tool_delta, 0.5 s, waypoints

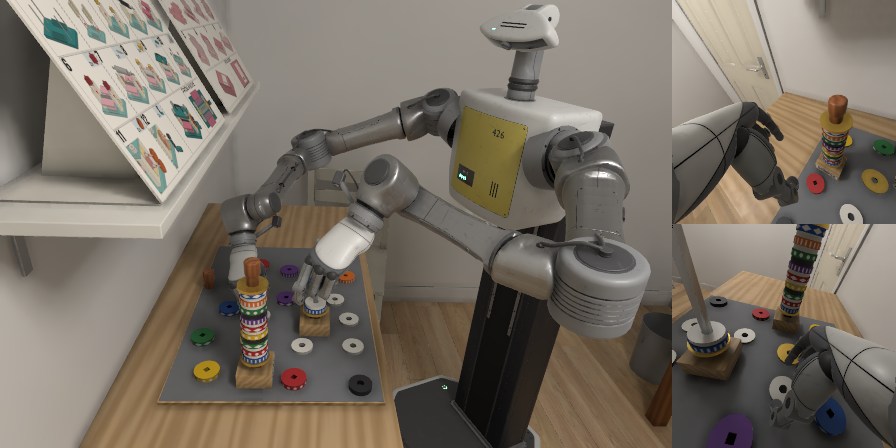R -144 662 906, 35 94 -2, -17 4 -98, 39, tips 13 13 128, 16 89 130, 7 47 80, -11 44 71. L -19 462 683, -25 95 20, 52 -4 85, 41, tips 13 -12 129, 16 -90 131, 7 -47 80, -11 -44 71. Base. Camera 1569, 2 44 90, 100 -5 0

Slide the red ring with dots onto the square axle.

R496499504501499500501t500500500m500501499r500500499 L475490707502503495499t500500501i500500500m500500500r500500500 B500500500
